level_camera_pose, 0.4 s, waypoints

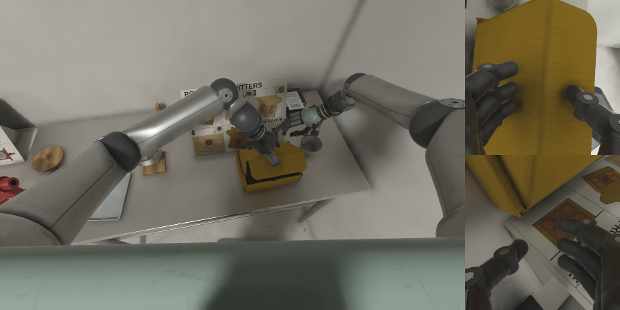R 242 688 521, -61 80 3, -79 -60 14, 29, tips 0 -24 145, 23 23 146, 0 23 146, -23 23 146. L 146 605 355, 50 86 2, 20 -10 -97, 47, tips 0 32 145, 23 -33 146, 0 -32 146, -23 -33 146. Base. Camera 1615, 0 86 51, 100 0 0
R560672380439580503421440514029t500500500i500500500m500500500r500500500 L537651339550586502520490403047t500500500i500500500m500500500r500500500 B500500500

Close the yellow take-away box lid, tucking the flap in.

R554681379444583503417444503029i500499500 L537652338549587506520495402046t500499500r500501500
